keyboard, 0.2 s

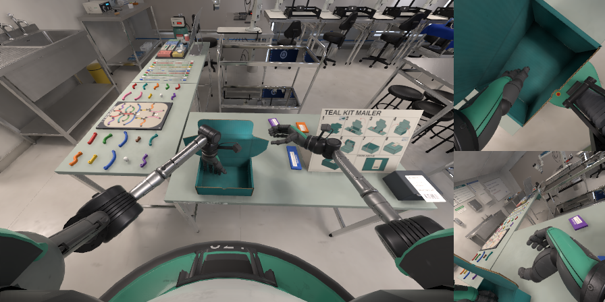R 203 480 472, -95 32 3, 3 -1 100, 55, tips 15 12 125, 22 81 125, 4 82 125, -12 82 121, -28 84 109. L -67 574 293, -21 67 -71, -18 -74 -64, 29, tips 55 -104 74, 27 -144 97, 4 -152 99, -18 -145 97, -39 -121 88. Base. Head 0 50. Camera 1429, 0 78 63, 100 0 0

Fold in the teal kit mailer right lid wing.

R> a24 w7 L> f1 z4
